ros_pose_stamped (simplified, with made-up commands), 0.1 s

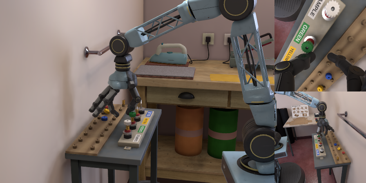R 577 -185 82, 0 0 -100, 93 36 0, 29, tips 0 -24 174, 30 125 157, 0 28 178, -30 124 157. Camera 494 1294 607, 2 -96 -28, -100 -2 0
pose: {position: {x: 0.5774, y: -0.1849, z: 0.0825}, orientation: {x: -0.564, y: -0.826, z: 0.000, w: 0.001}}
gripper: {position: 0.0287}
thumb: {thumb_x: 0.0000, thumb_y: -0.0237, thumb_z: 0.1745}
index: {index_x: 0.0303, index_y: 0.1247, index_z: 0.1568}
middle: {middle_x: 0.0000, middle_y: 0.0283, middle_z: 0.1784}
ring: {ring_x: -0.0303, ring_y: 0.1245, ring_z: 0.1569}

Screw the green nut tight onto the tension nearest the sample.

pose: {position: {x: 0.5514, y: -0.1854, z: 0.0824}, orientation: {x: -0.563, y: -0.826, z: 0.000, w: 0.000}}
gripper: {position: 0.0374}
thumb: {thumb_x: 0.0000, thumb_y: -0.0327, thumb_z: 0.1764}
index: {index_x: 0.0303, index_y: 0.1253, index_z: 0.1566}
middle: {middle_x: 0.0000, middle_y: 0.0281, middle_z: 0.1783}
ring: {ring_x: -0.0303, ring_y: 0.1243, ring_z: 0.1571}
